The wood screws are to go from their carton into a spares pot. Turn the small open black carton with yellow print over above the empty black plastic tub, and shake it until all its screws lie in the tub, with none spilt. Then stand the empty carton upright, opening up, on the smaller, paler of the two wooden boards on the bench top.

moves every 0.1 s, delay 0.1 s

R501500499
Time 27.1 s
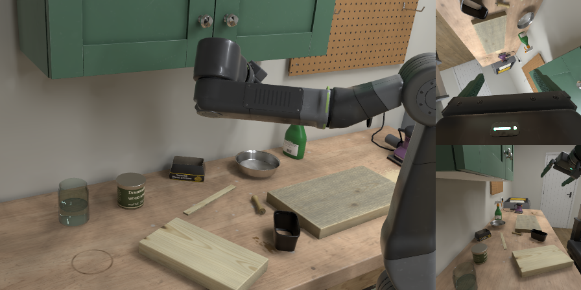C524 R534595521547551572435465567110e594562454

R500502502500500501500
R500507506499500503500
R499515513497501506500
R497524520496501509497
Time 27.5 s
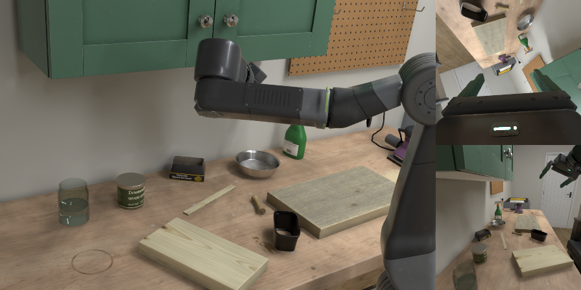C524 R534597523546554571436464568110e594562455

R495532527495501511500
R494537532494502513500
R494540534494502515500
R494540534494501516500
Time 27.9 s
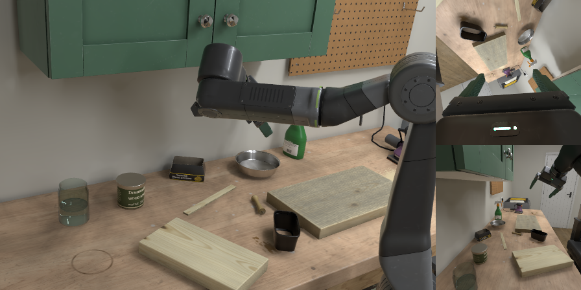C524 R531612536537567564445460573107e590562458

R494540533495501515500
R494540533495501515496
R493540534494501515500
R493539534495502516495
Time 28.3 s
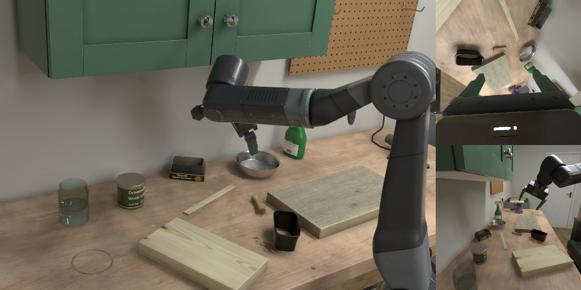C524 R527633553520581555458456579103e585564466

R493539534495502516500
R494539533495502515500
R493538534494502515500
R492537535494502515497
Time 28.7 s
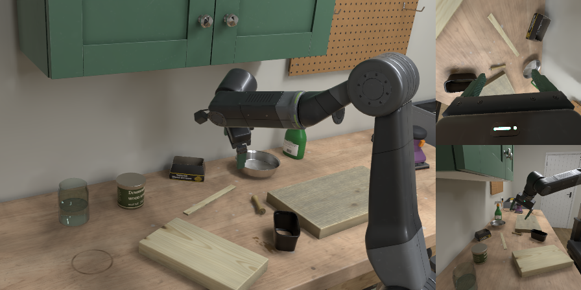C524 R523649567505588548469456584102e580567473

R492536537494502515500
R491534537494502515500
R490531538493503515500
R489528540493503515500
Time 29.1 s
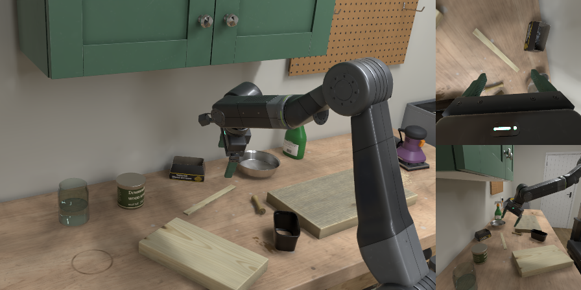C524 R519665583486592538482460590099e574573488

R489525542492503515500
R489520543491504515500
R488515543490504515500
R488510541490503514500
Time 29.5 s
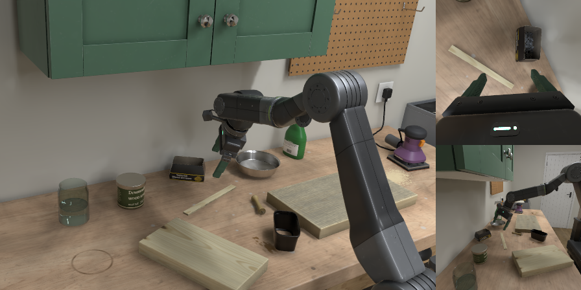C524 R513675603468591526496471596099e568585506

R488507538490502514500
R488505535489501515500
R489504529489501514500
R490504522490500512500
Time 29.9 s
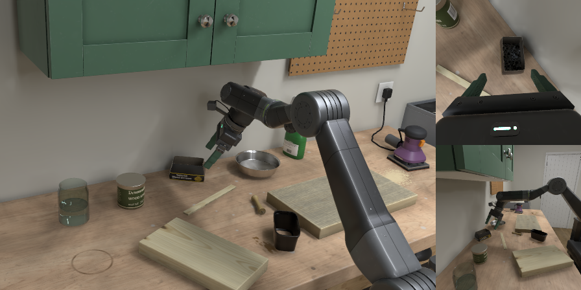C524 R507679619450586511503489599099e567602525

R492503514493500509500
R495503508496500506500
R496501502498500503500
hold
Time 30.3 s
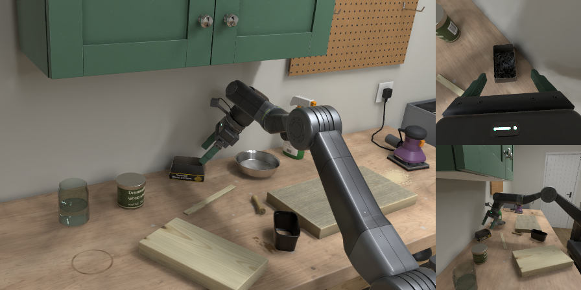C524 R503681625440580503504500600099e567615535

R500499499
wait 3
R500499498
hold
R499498498
hold
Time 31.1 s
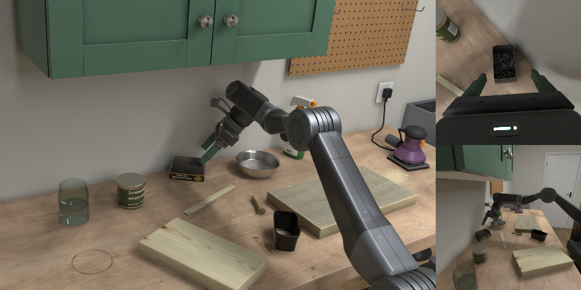C524 R503681625440580503504500600099e567615536

hold
R500500498
R497502497
R493505495500500500495
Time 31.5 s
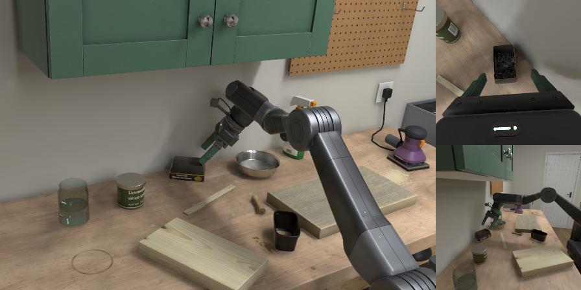C524 R503681625440580503504500600099e567615536

R489511494500499500500
R485517494
R484522495
R485522497500500500496
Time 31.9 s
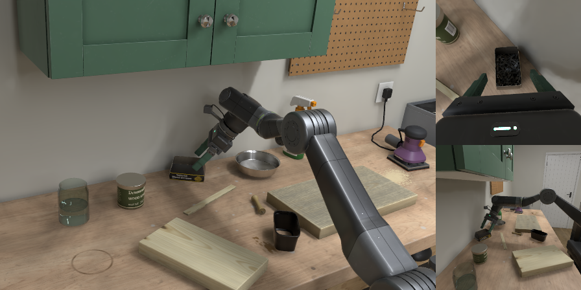C524 R497688623440580502503500600094e563618536

R488518498
R491514498500500500496
R494508499
R497505499
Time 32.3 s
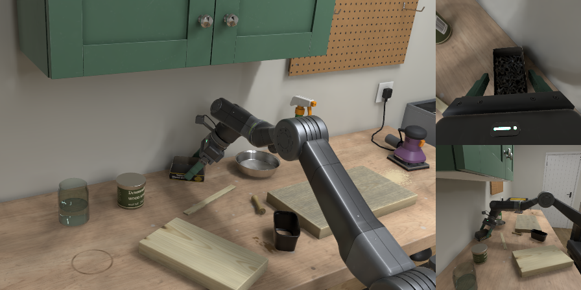C524 R493695623440580501503500600087e561622537

R499502499
hold
R500499499500500500496
hold
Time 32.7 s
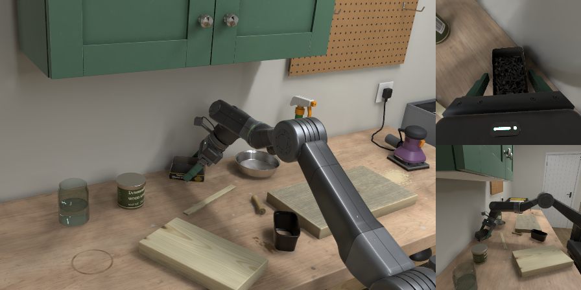C524 R492696623440580502503500600083e560623537

R500499499500500500496
hold
R500499498500500500496
hold
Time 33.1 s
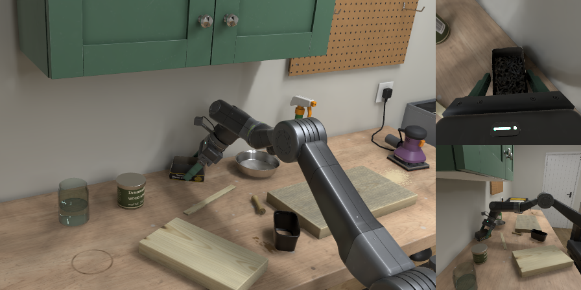C524 R492696623440580501503500600076e560624537

R500499498500500500496
hold
R500499498501500500496
hold
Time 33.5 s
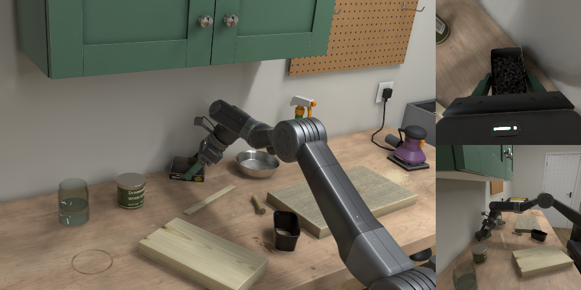C524 R492696623440580502503500600072e560623537

R500499499500500500496
R500499499
hold
hold
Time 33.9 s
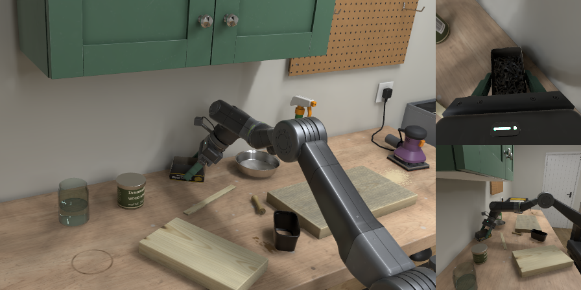C524 R492696623440580502503500600071e560623537

hold
hold
hold
R501496498
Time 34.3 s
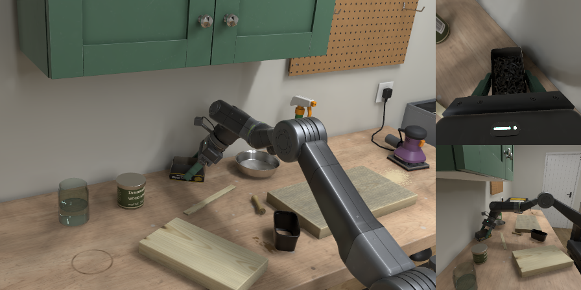C524 R492696623440580502503500600071e560623537

R502492496
R506484492
R511476487500499499500
R519472480500498497500
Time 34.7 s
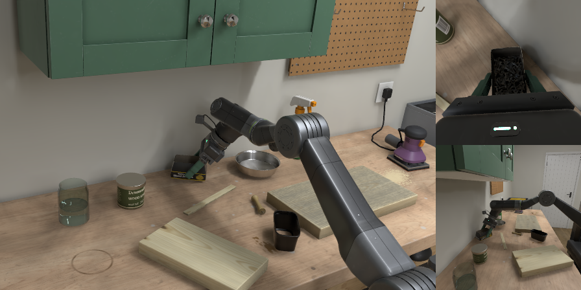C524 R494692621440580501503500600071e561620535

R525473473500498496500
R531478467500498495500
R535483464500497494500
R537486462500497493500
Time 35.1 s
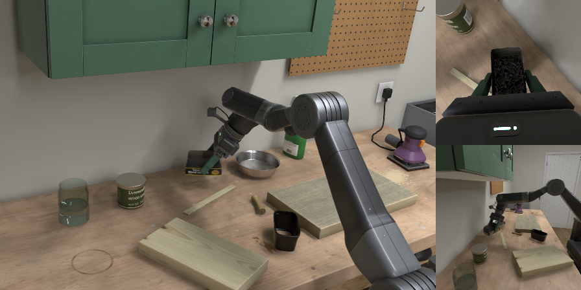C524 R508682607447585500499500600071e569599524

R538488461500498493500
R538489461500498493500
R538489462500497492500
R538487462500497492500
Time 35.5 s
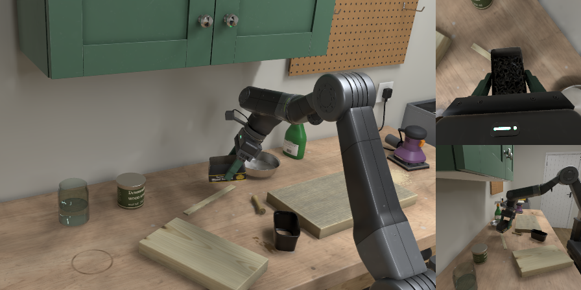C524 R524678593456590499496499600071e575587514

R538486462500497492500
R538485462500497491500
R538484463500497491500
R538483464500497491500
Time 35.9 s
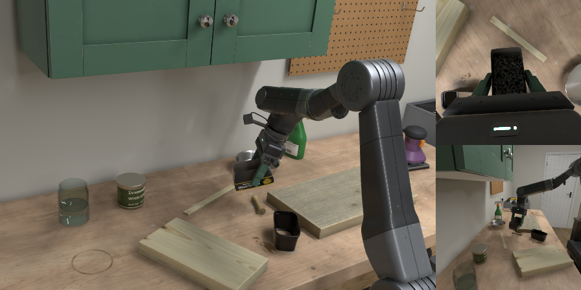C524 R544672575470595498491500600071e585573497

R539483464501497490500
R539484463501497490500
R539487463500496489500
R539492464500496489500
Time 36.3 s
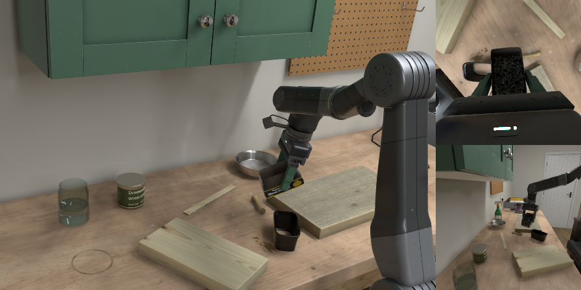C524 R562666560485599498486500599071e594566482

R539497465501497489500
R536501467502497489500
R530504472501497490500
R520504481500498493500
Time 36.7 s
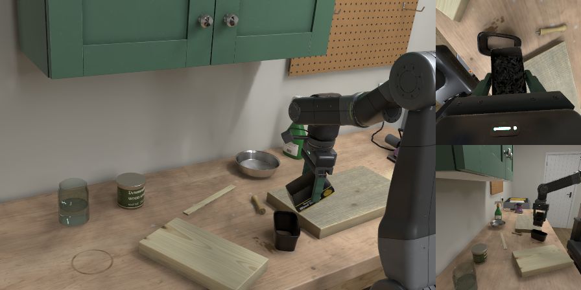C524 R578667547501600500481500598071e600563470

R512503489500499496500
R506501494
R502499497501500499500
hold
